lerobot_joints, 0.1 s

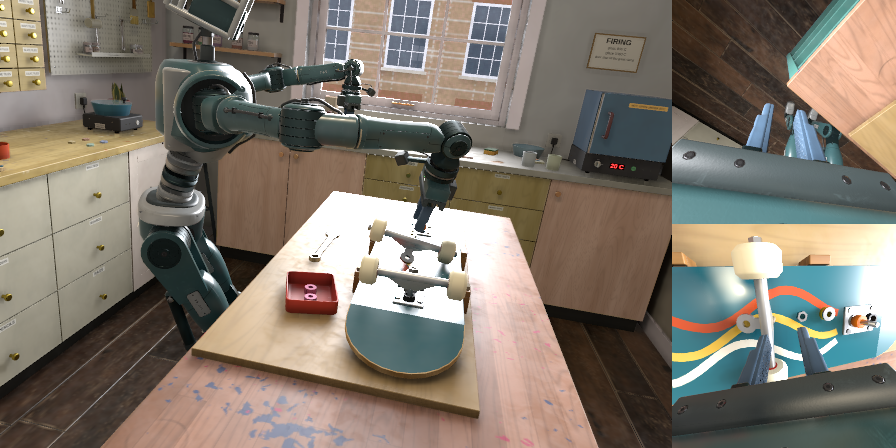R joints 97 61 -99 60 -66 93 13, 501 -451 153, -6 34 -94, 25 91 32, 33. L joints 100 51 -86 80 -85 103 -147, 519 329 233, -1 0 -100, 5 -100 0, 26. Torso joints 417. Base. Camera 48 -1445 492, 24 91 -32, 97 -22 10
{"right_j1.pos": 97.0, "right_j2.pos": 61.5, "right_j3.pos": -98.8, "right_j4.pos": 59.8, "right_j5.pos": -65.9, "right_j6.pos": 93.5, "right_j7.pos": 12.6, "right_grip.pos": 30, "left_j1.pos": 100.3, "left_j2.pos": 50.9, "left_j3.pos": -85.9, "left_j4.pos": 80.1, "left_j5.pos": -85.5, "left_j6.pos": 103.4, "left_j7.pos": -147.4, "left_grip.pos": 24, "t1.pos": 417.4, "forward.pos": 0.0, "left.pos": 0.0, "turn_left.pos": 0.0}

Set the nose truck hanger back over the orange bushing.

{"right_j1.pos": 94.8, "right_j2.pos": 65.4, "right_j3.pos": -98.0, "right_j4.pos": 59.4, "right_j5.pos": -62.8, "right_j6.pos": 91.4, "right_j7.pos": 16.3, "right_grip.pos": 30, "left_j1.pos": 100.3, "left_j2.pos": 50.9, "left_j3.pos": -85.9, "left_j4.pos": 80.1, "left_j5.pos": -85.5, "left_j6.pos": 103.3, "left_j7.pos": -147.4, "left_grip.pos": 24, "t1.pos": 417.3, "forward.pos": 0.0, "left.pos": -0.1, "turn_left.pos": 0.0}
